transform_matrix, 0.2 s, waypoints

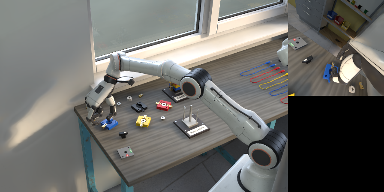R 766 178 30, -12 3 -99, 18 98 0, 21, tips 24 37 155, 24 96 157, 9 62 105, -14 57 94, -30 55 85. Base. Camera -245 1021 1128, 54 -60 -59, -74 -67 0
matrix: -0.977 0.179 -0.117 0.766 0.177 0.984 0.026 0.178 0.120 0.005 -0.993 0.030; gripper: 0.021; thumb: 0.024 0.037 0.155; index: 0.024 0.096 0.157; middle: 0.009 0.062 0.105; ring: -0.014 0.057 0.094; little: -0.030 0.055 0.085
base: 0.000 0.000 0.000

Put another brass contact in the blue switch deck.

matrix: -0.896 0.427 -0.117 0.779 0.422 0.904 0.069 0.175 0.136 0.012 -0.991 0.044; index: 0.023 0.096 0.157; little: -0.030 0.055 0.084
